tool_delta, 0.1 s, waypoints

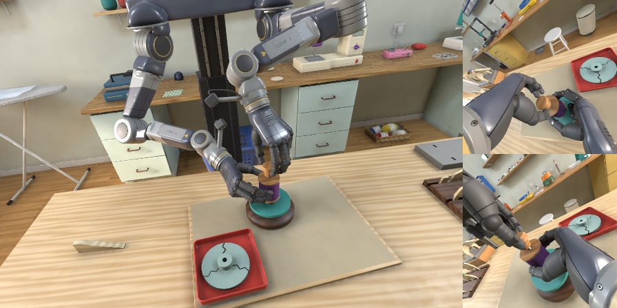R 49 438 469, 92 34 -19, -20 0 -98, 46, tips 16 16 124, 24 77 125, 7 77 125, -10 43 56, -22 41 51. L 53 366 468, -1 100 0, -53 0 85, 37, tips 16 -21 124, 24 -73 125, 6 -73 125, -10 -40 66, -21 -39 60. Base. Camera 542, -6 57 82, 99 11 0

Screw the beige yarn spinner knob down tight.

R497500501500499501485t499530492i498485497m498485496r500500500l500500500 L499500501501500451490t499495500i500505500m500504500r500500500l500500500 B500500500
